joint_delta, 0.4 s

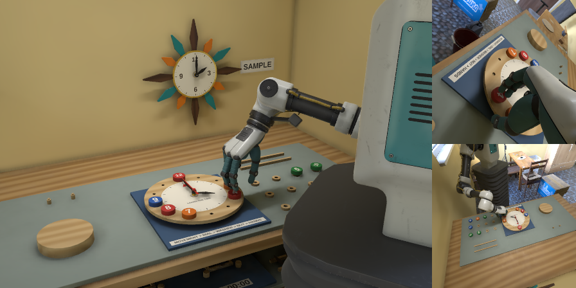R joints 6 43 100 75 -83 -57, 412 -347 76, 0 0 -100, 42 91 0, 40, tips 15 20 124, 24 76 126, 6 75 126, -10 40 66, -22 39 59. Torso joints 451. Base. Camera -30 601 590, 45 -82 -37, -88 -48 0

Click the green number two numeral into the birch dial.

R501501504498497505499t500498500i500498500m500500499l500500500 B500500500
